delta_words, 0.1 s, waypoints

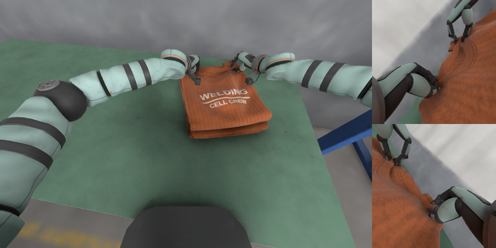R 209 391 527, -19 89 42, -37 -46 81, 0, tips 13 36 102, 17 47 105, 4 46 104. L 38 393 505, 15 93 32, -40 36 -85, 0, tips 13 -38 102, 17 -48 105, 4 -45 103. Base. Head 0 45. Camera 470, 0 85 53, 100 0 0

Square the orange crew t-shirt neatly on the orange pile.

R left 1 up 5 away 1 tipnear 4 cw 1 tipright 1 open 1t502510496i500491496m500499499 L right 1 up 4 away 1 tipnear 3 ccw 2 tipleft 1 open 1t502491497i500510496m500500500 B500500500 E500500
